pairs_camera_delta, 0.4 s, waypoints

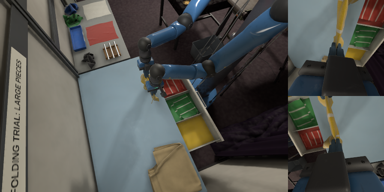R 16 -138 907, 6 62 78, -95 27 -15, 3. L 58 -21 856, -3 43 90, 95 -26 15, 6. Base. Camera 1826, -4 -41 -91

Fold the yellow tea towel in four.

R: position x=-14 y=+22 z=-2 rotation rx=+1.0 ry=+2.5 rz=-2.4 grip=+3 | L: position x=-11 y=+22 z=-1 rotation rx=+1.1 ry=+2.4 rz=-2.9 grip=-6 | base forward=+0 left=+0 turn_left=+0.0
